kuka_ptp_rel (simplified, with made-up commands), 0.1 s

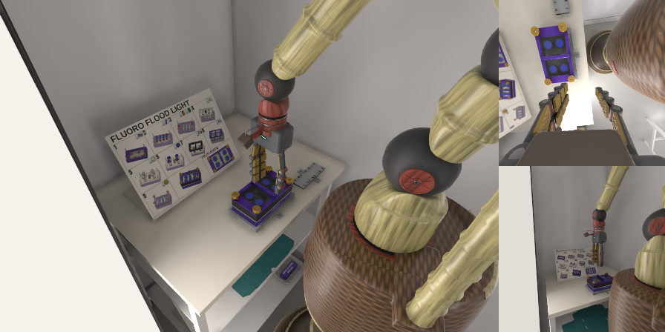R joints 6 -17 35 129 1 34 107, 335 -30 232, 0 0 -100, -91 40 0, 60. Torso joints 345. Base. Camera 166 514 775, 29 -70 -66, -93 -38 0

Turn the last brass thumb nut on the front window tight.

END
